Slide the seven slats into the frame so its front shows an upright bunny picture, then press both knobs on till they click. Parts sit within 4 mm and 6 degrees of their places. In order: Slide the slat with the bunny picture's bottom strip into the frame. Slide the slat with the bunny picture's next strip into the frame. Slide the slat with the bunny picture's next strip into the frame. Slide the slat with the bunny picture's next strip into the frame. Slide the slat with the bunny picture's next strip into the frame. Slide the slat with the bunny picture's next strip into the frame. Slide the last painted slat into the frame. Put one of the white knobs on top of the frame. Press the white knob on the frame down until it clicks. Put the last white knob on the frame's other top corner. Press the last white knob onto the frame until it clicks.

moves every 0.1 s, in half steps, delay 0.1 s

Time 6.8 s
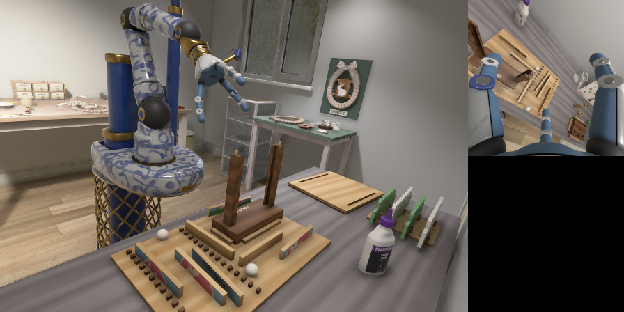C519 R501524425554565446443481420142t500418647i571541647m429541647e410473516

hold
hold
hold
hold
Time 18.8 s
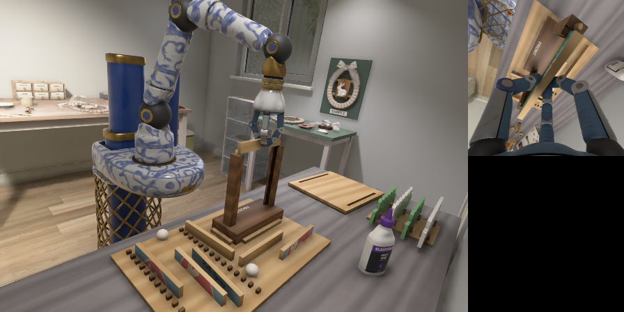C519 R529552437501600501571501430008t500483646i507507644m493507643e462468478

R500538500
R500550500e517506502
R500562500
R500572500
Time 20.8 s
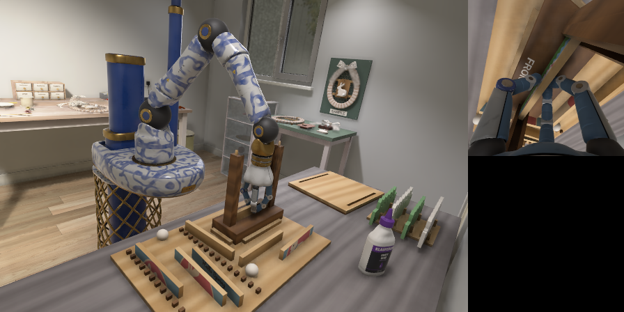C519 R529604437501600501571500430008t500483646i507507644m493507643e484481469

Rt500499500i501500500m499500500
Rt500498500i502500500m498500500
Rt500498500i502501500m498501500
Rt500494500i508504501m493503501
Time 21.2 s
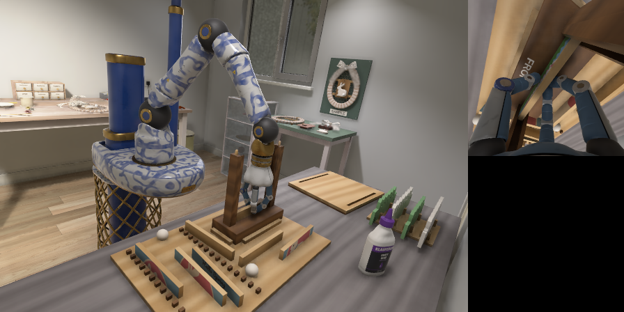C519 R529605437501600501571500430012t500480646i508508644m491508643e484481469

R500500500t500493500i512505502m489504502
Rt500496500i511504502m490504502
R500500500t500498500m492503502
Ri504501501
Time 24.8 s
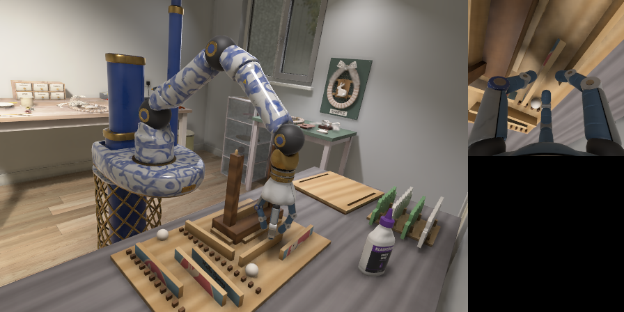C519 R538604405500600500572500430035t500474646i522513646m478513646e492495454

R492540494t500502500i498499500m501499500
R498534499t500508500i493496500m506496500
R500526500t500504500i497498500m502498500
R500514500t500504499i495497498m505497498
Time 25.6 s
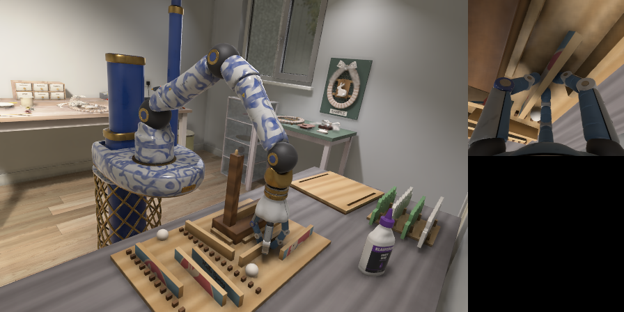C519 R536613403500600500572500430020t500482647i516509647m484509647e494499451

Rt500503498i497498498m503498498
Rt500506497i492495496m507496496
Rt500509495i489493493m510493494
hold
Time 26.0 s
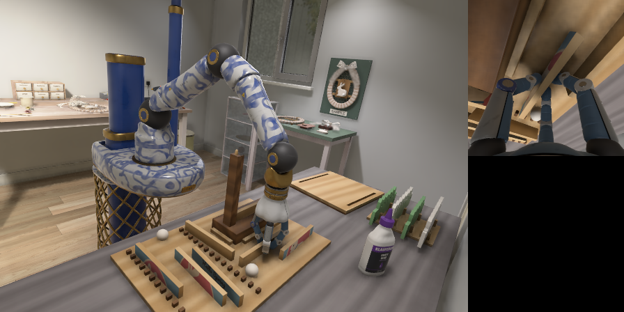C519 R536613403500600500572500430012t500484646i510508645m489508645e494499451

Rt500510495i493494496
Rt500510496i494494497m506494496
hold
R500498498
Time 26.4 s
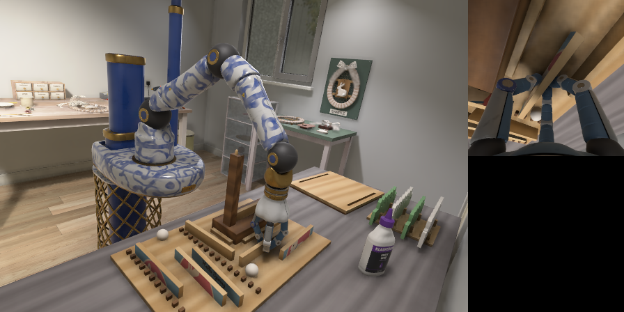C519 R536613403500600500572500430009t500484646i507508644m492507644e494499451

R500486498
R500470500
R499442504
R500416508
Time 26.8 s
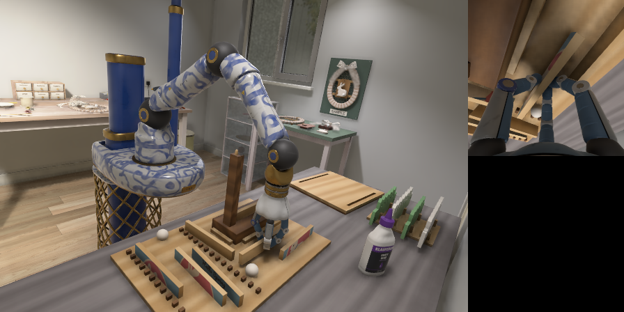C519 R536609403500600500572500430009t500484646i507508644m492507643e492495453

R499402519
R498398532
R498396540
R496396542
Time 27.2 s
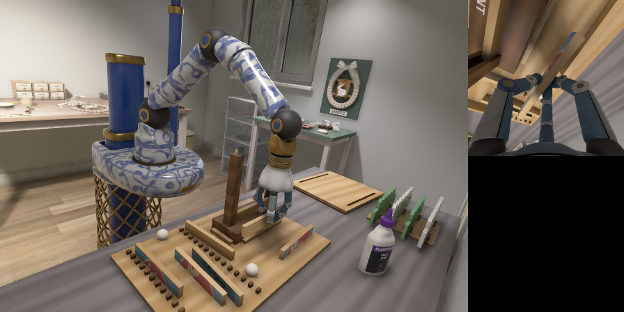C519 R536585409500600499572499430009t500484646i507508644m492507643e484484461

R496398542t500510495i496493496m504494497
R497398544
R495398547502500500500
R492400551
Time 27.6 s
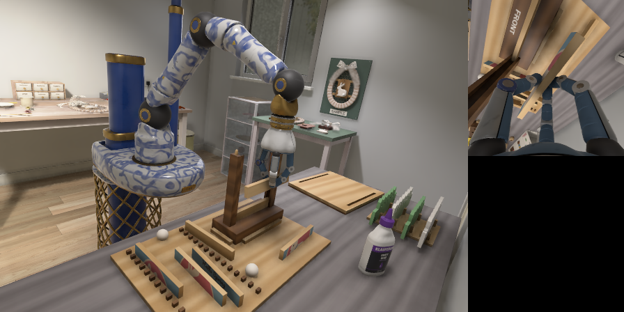C519 R535563419501600500572499430008t500484646i507508643m492507643e475475469

R487406555
R486414559
R484438558
R487464553500502502500
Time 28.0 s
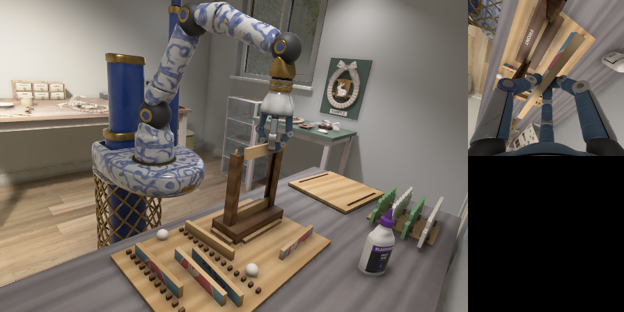C519 R533547429501600500572499430008t500484646i507508643m492507643e465470476

R490486542
R493500531
R496504517
Ri497492497m503494498
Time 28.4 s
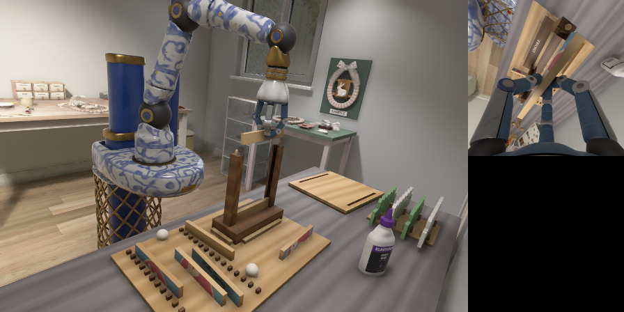C519 R531544438500600500571500430008t500484646i507508643m492507643e461468479

R500502502
hold
R500500500
hold
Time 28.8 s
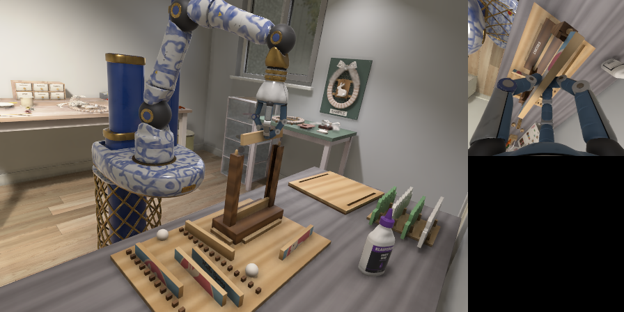C519 R531545438500600500571500430008t500484646i507507644m492507644e461468479

hold
R495508497500498500500
R493518496499498502500
R493526496
R497530497
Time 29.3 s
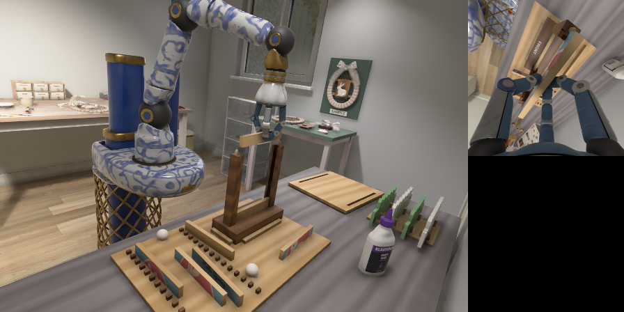C519 R530547438499600500572500430008t500484646i507507644m492507644e461468479

R498530499
R498530500
R500534500
R500542500m502493497
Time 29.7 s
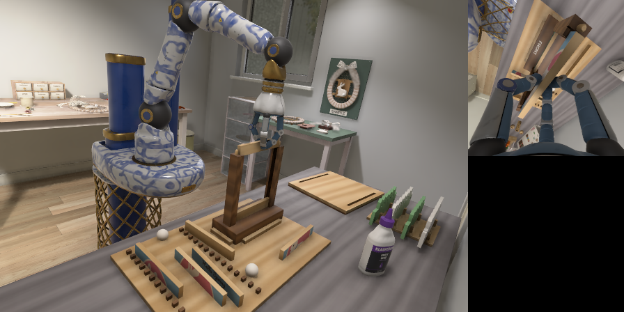C519 R529555437499600500572500430008t500484646i507507644m492507644e463469478

R502556500
R500566500
R500574500
R500580500
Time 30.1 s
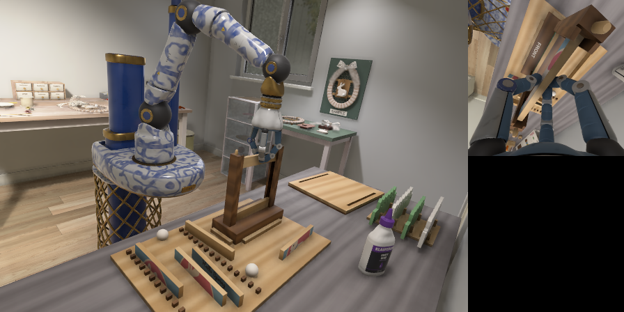C519 R529567437499600500572501430008t500484646i507507643m492507644e468471477

R500584502e538518494
R500584502
R500580502
R498572500
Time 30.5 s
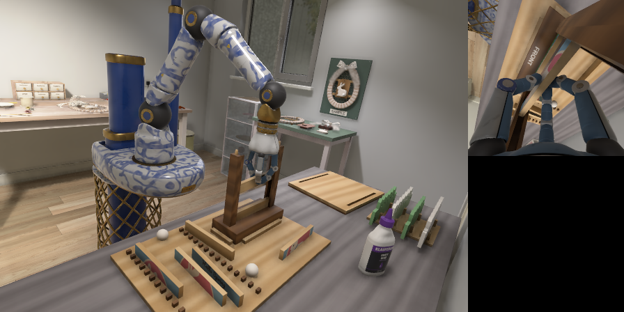C519 R529587437499600500572501430008t500484646i507507643m492507644e476475475

R500556500500498498500
R500536500t500511495i498492497m501494499
R500524500
R500516500
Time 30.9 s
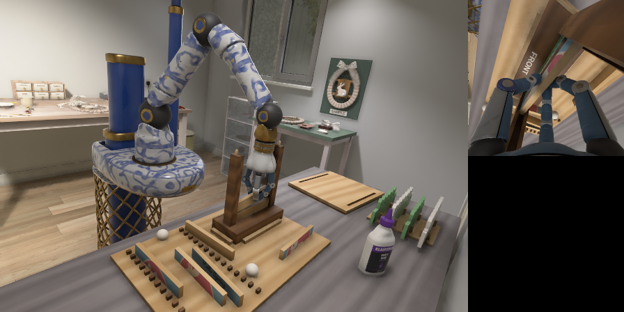C519 R529596437499600499572500431008t500484646i507507644m492507644e481478472

R500508500
hold
hold
Rt500506497i499496498m500497499
Rt500501500i499500500m501500500
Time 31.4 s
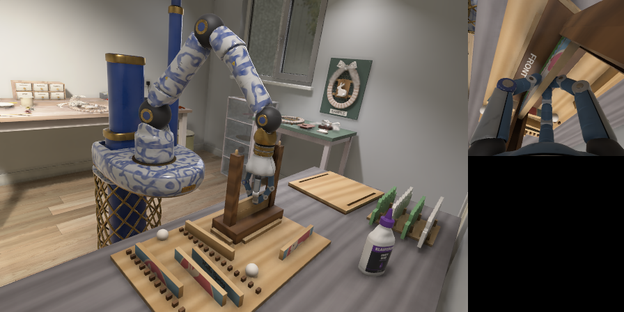C519 R529597437499600499572500431008t500484646i507507644m492507644e481478472

Rt500499500i501500500m499500500
Rt500498500i502500500m498500500
Rt500498500i503501500m497501500
Rt500498499i503501500m496501500
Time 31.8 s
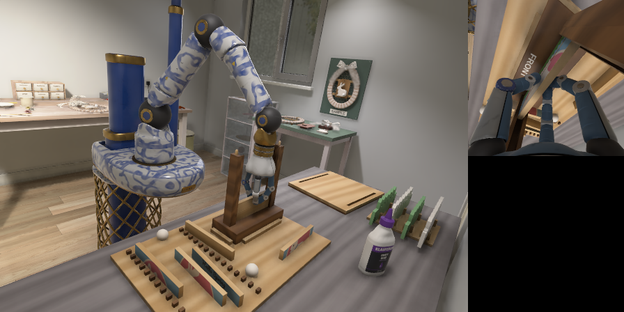C519 R529597437499600499572500431012t500481647i508508644m491508644e481478472

Rt500492500i511504502m490504502
Rt500494500i511504502m490504502
R500500500i509503502m492503502
Ri505502501m495502501
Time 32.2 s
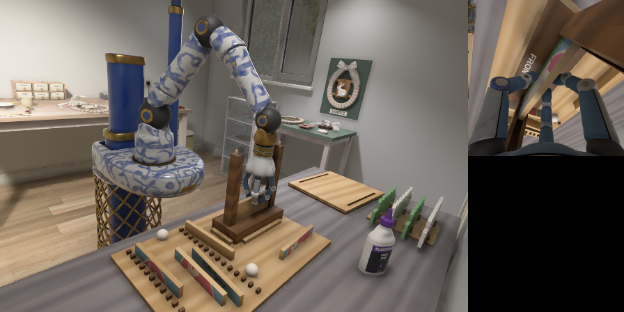C519 R529597437499600499572500431029t500475647i518512645m482511645e481478472

R500496500i503501501m497501501
R500488500
R500476500
R498464500
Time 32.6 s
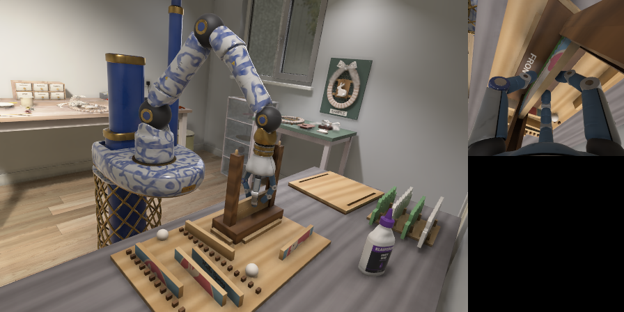C519 R529595437499600499572500431034t500475647i522513646m478513646e480477473

R500442500
R500422500
R499408494500504502500t500502499i498499499m502499499
R500404484500508502500t500505499i494496498m506496498
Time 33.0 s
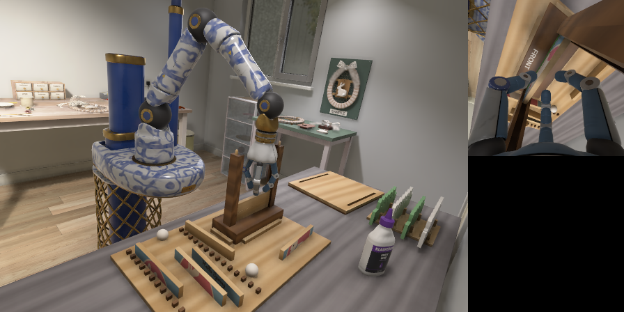C519 R529582437500600499572500431034t500475646i522513646m478513646e472473476

R500422461500524500500t500501500i499499500m501499500
R503450429500546500500t500504499i495497498m505497498
R499478407502560500500t500499501i502501501m498501501
R493500399500564500500
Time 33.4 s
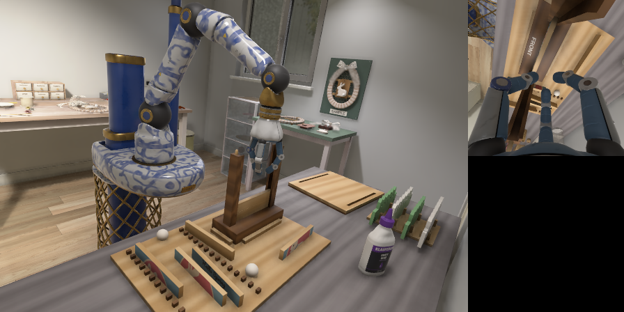C519 R530568424499600500549500413025t500479646i518510645m483510645e472473473

R481518402500564500500
R475534409500562500500
R468546413500562500500
R461554421498560500500
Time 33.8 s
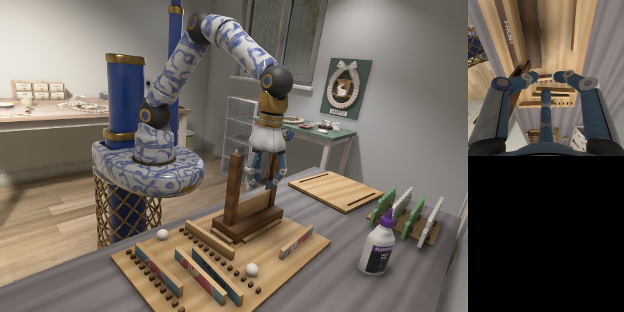C519 R524574404499600501504501400030t500477647i520512646m480511646e479480463

R456558433498558499500
R450560449498560499500
R443558477498562499500e510512491
R433554513498562500500
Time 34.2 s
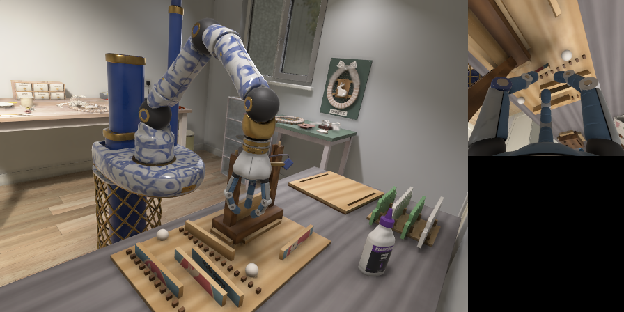C519 R515585393500600501466501406030t500477647i520512646m480511646e482484457

R436550533498552500500
R450546531500538500500
R472538521500522500500
R486532512
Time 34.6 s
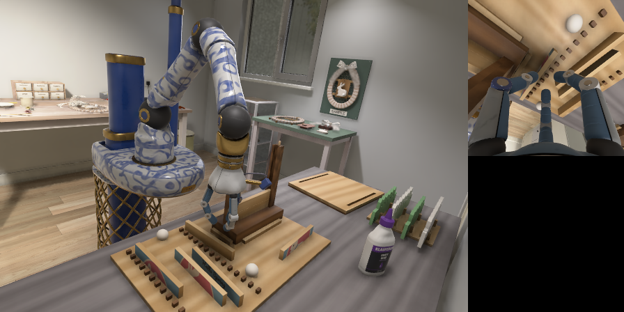C519 R503597399500600500435500424030t500477647i520512646m480511646e482483459

R495520505
R499512502
hold
hold
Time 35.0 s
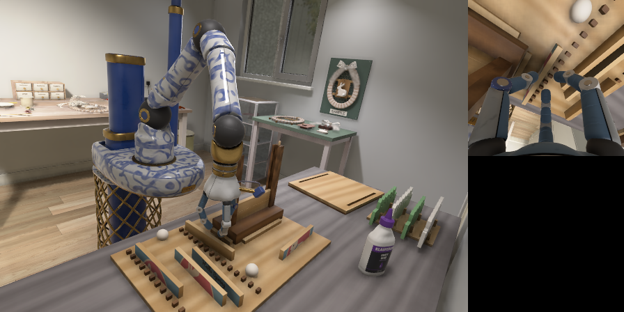C519 R503600400500600500435500424030t500477647i520512646m480511646e483484459

hold
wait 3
R491506506t500497500i502501500m498502500
R483514515
R478526520
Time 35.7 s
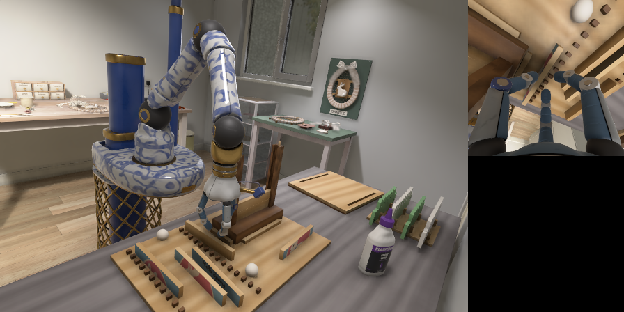C519 R501601401500600500435500424032t500475647i521512646m479512646e482484459

R478536520
R485540514500502500500
R493538504t500503500i498499500m502499500
R498530500t500509500i493496500m507496500
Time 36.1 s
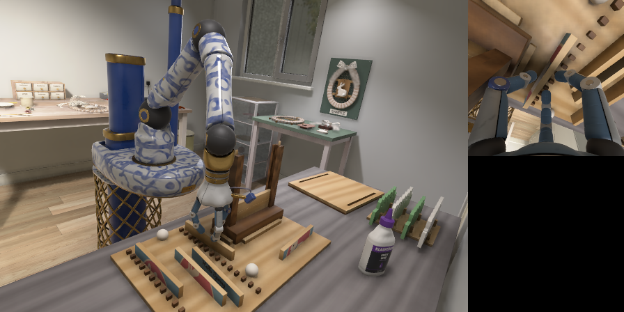C519 R498609404500600500434500425034t500475647i522513646m478513646e483486456

R500520500t500502500i499499500m501499500
R498510500t500505498i494496498m506496498
R499502496t500504500i497498500m503498500
R499500496
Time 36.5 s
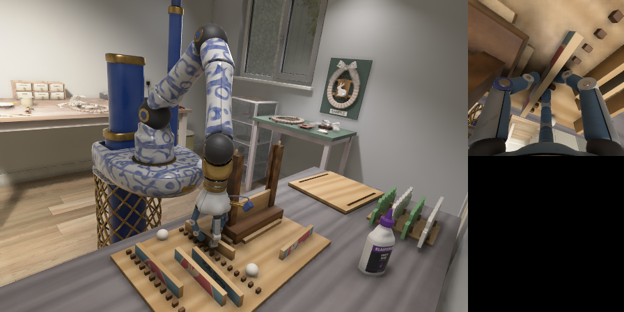C519 R497612404500600500434500425021t500482646i516509646m484509646e484487455

R497500497t500503501i497499501m502498501
Rt500501499i499499499m501499499
Rt500505497i494497497m505497497
Rt500509495i491494494m510495494
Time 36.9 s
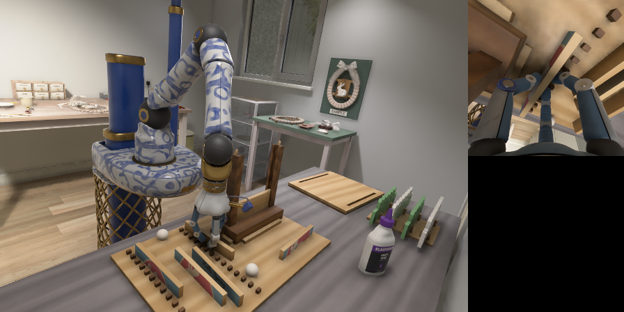C519 R497612403500600500434500425017t500483646i514509646m486508646e484487455

Rt500509496i490494495m510494495
Rt500509496i493494496m507494496
hold
Ri495495497m505495497
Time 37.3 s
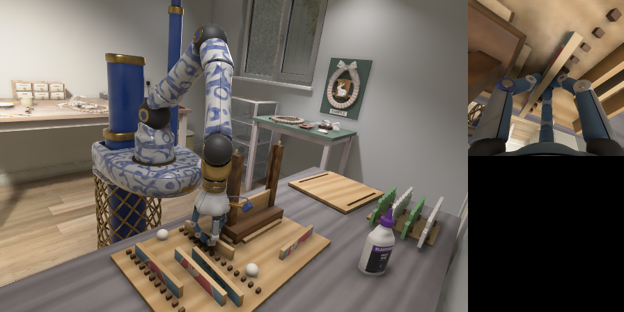C519 R497612403500600500434500425009t500484646i508508643m492508643e484487455

hold
R500496500
R500486500
R500470500
R498444499500498500500
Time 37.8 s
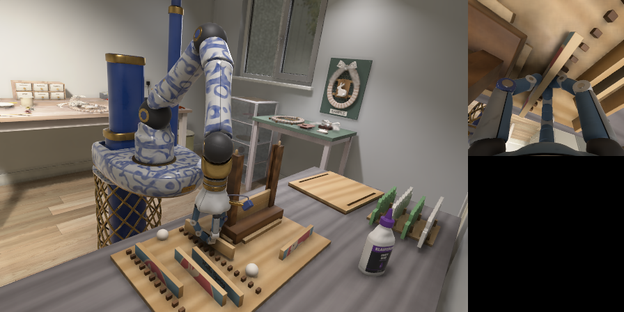C519 R497608403500600500434500425009t500484646i508508643m492508643e483485456

R497420495500496500500
R495404487500482500500
R490398478500466500500
R489396472500458500500
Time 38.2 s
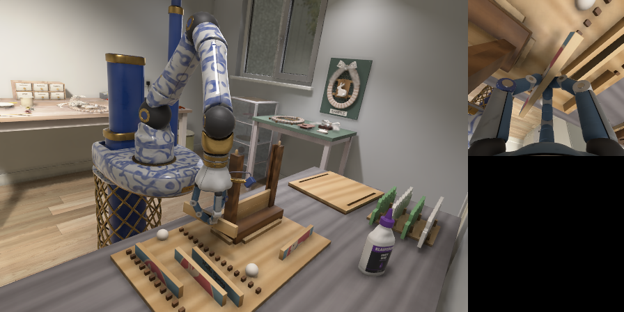C519 R496590401501600500445500417009t500484646i507508643m492508643e474477462

R491394473500456500500
R497394482500454502500
R508394492500450502500
R523396509500444500500
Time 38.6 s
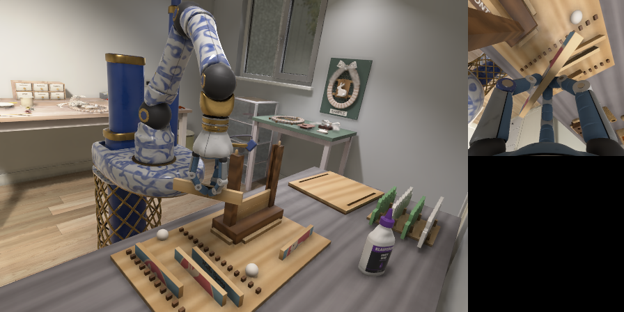C519 R496564397501600499481499402009t500484646i507508643m492508643e465472466

R534402527500440500500
R544412544500440502500
R553422555500442502500
R559436563502440500500
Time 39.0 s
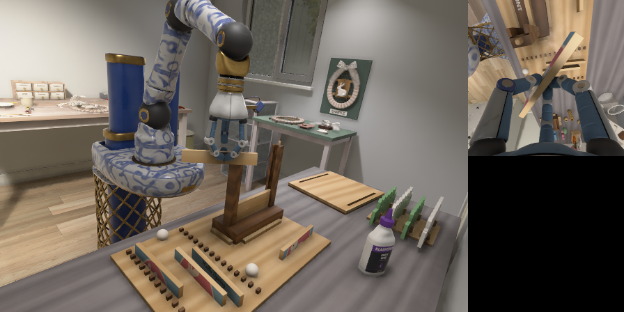C519 R506546407501600499524499403009t500484646i507508643m492508643e459469472

R561448571502440500500
R561468579502448500500
R563484587500456500500
R559500586500460500500
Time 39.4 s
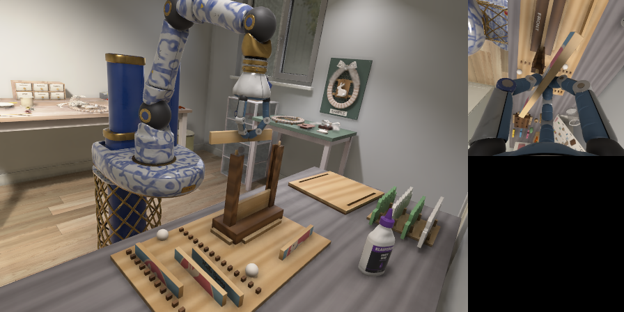C519 R520540424501600499558499419009t500484646i507508643m492508643e457467477

R553508579502464500500
R543514565502474500500
R535514547502486500500
R525512533500494500500
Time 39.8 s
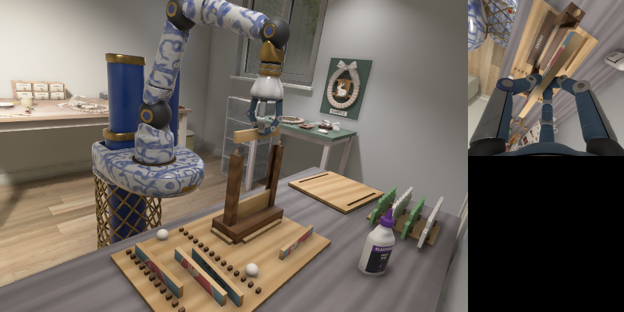C519 R528543436501600500571500429009t500484646i507508643m492508643e459468479

R518510522500498500500
R509506512
R505502503
hold
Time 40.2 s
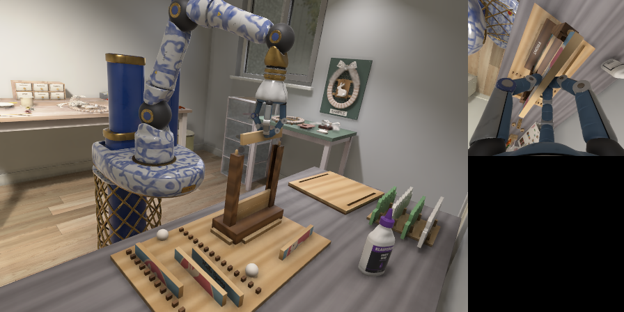C519 R530544439500600500571500430009t500484646i507508643m492508643e460468480

R500498500
hold
hold
R500500500
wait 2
R494506493
R491512490499498502500
R492520492
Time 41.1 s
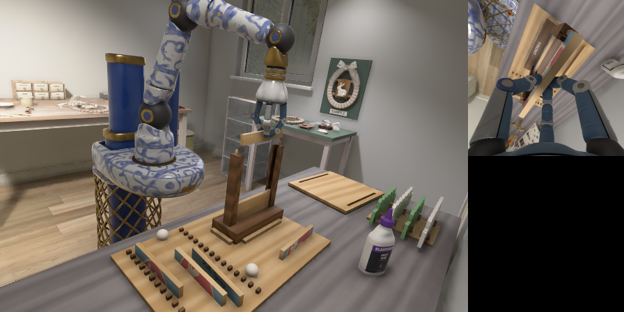C519 R530545438500600500571500430009t500484646i507508643m492508643e460468479

R497528497
R500532500
R500532500
R500536500
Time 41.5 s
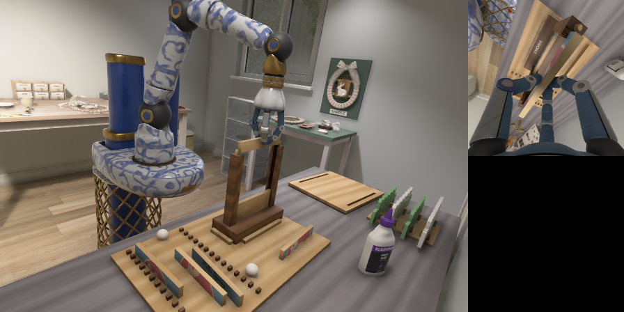C519 R529551438499600499572500430009t500484646i507508643m492508643e462468479

R500542500
R500556500
R500568500e527508499
R500578500
